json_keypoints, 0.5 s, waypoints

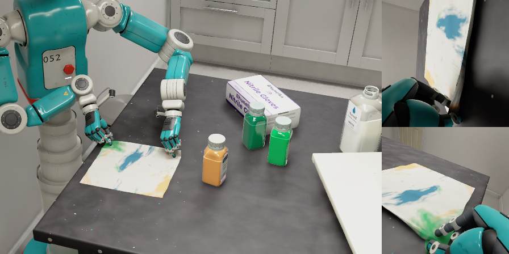R 266 64 9, 39 48 -79, 78 -63 0, 2, tips 11 21 82, 11 38 84, 4 28 47, -7 27 41, -14 26 38. L 392 193 10, 36 23 -90, -55 84 0, 0, tips 9 -23 83, 11 -38 83, 4 -29 47, -6 -27 41, -14 -26 37. Camera 1472 -399 888, -72 43 -54, 49 87 3
{"right": {"points": [219.5, 6.9, 103.3, 257.6, 71.5, 9.0, 275.0, 57.4, 9.0], "thumb": [10.8, 20.9, 82.1], "index": [10.7, 37.9, 83.8], "middle": [4.0, 28.5, 47.1], "ring": [-6.9, 26.6, 41.1], "little": [-14.4, 26.0, 37.8]}, "left": {"points": [349.2, 165.3, 118.5, 386.4, 201.7, 9.9, 397.5, 184.7, 9.9], "thumb": [8.9, -23.3, 83.1], "index": [10.6, -38.4, 83.0], "middle": [4.2, -28.6, 47.3], "ring": [-6.2, -26.6, 41.2], "little": [-14.4, -25.8, 37.4]}}

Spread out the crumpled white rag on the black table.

{"right": {"points": [214.2, 12.8, 102.7, 244.9, 83.3, 8.3, 276.9, 57.4, 8.3], "thumb": [10.0, 9.7, 82.0], "index": [10.0, 52.3, 81.9], "middle": [4.0, 28.6, 48.8], "ring": [-6.9, 26.0, 42.9], "little": [-14.2, 25.6, 39.1]}, "left": {"points": [343.6, 171.6, 116.4, 373.2, 219.4, 7.9, 398.9, 180.2, 7.7], "thumb": [10.9, -5.4, 80.1], "index": [9.7, -56.2, 81.4], "middle": [4.2, -28.7, 48.7], "ring": [-6.3, -27.0, 43.8], "little": [-14.3, -25.7, 38.7]}}
